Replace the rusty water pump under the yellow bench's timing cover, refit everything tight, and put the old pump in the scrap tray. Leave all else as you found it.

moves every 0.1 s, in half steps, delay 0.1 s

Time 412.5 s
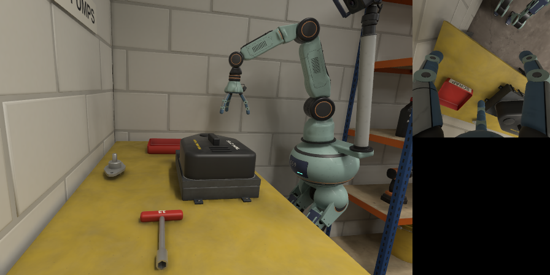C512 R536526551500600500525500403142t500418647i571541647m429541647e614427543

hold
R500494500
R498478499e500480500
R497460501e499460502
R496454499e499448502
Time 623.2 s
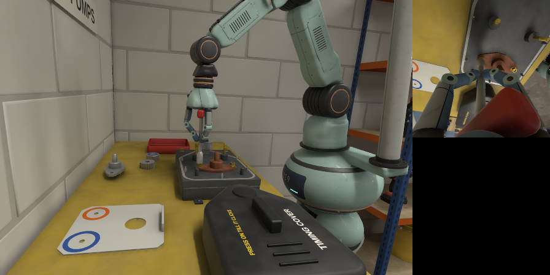C512 R499536424500600501600500492006t500489646i510504646m490505645e564422445

R500496500499592502500t497517490
R500498500500608500500t497517490
R500498500500614500500t497517490
R500500500500616500500t497517490
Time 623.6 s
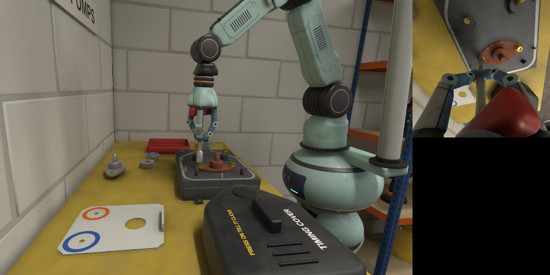C512 R499536424500600501571500430006t500489646i510504646m490504645e565421445

R500500500500612500500t497517490
R500498500500614500500t497517490
R500498500500614500500t497517490
R500498500500612500500t497517490
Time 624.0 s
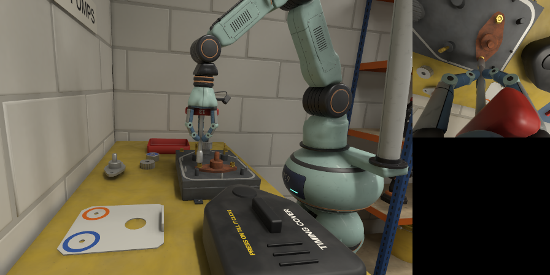C512 R499536424500600501483501401006t500489646i510504646m490504645e565421445

R500500500500614500500t497517490
R500500500499616502500t497517490
R502498501499612502500t497517490i479487484
R502498501499614502500t497517490
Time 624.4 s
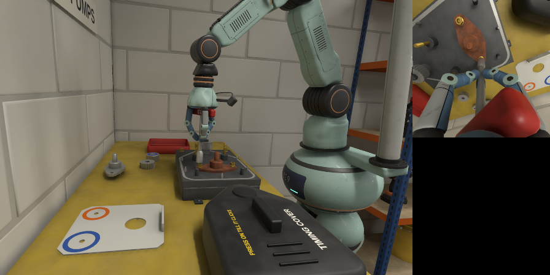C512 R499536424500600501414500449006t500489646i510504646m490505645e565421445

R502498501500614500500t497517490
R500500500498614499500t497517490
R500500500499614502500t497517490
R500498500499612502500t497517490
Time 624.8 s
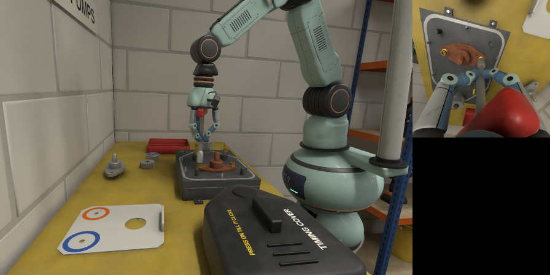C512 R499536424500600501405500533006t500489646i510504646m490505645e565421445

R500498500500614500500t497517490
R500498500500614500500t497517490
R500500500500612500500t497517490
R503498499499614502500t497517490
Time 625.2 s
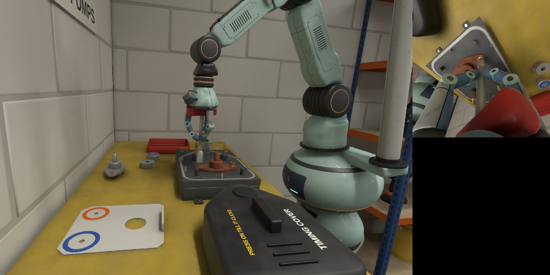C512 R499536424500600501463499593006t500489646i510504646m490505645e565421445

R501498498499614502500t497517490
R500498500500614500500t497517490
R500500500500604500500t497517490
R500500500500564500500t497517490
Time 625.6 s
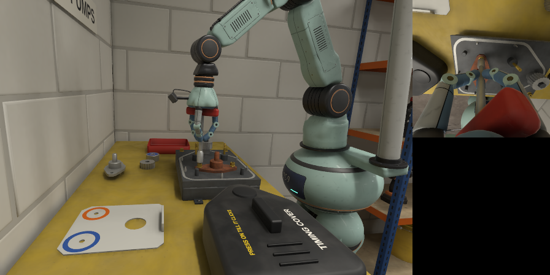C512 R499536424500600501544499590006t500489646i510504646m490505645e565421445

R500498500500524500500t497517490
R500498500t497517490
Rt497517490
Rt497517490
R500502500t497517490
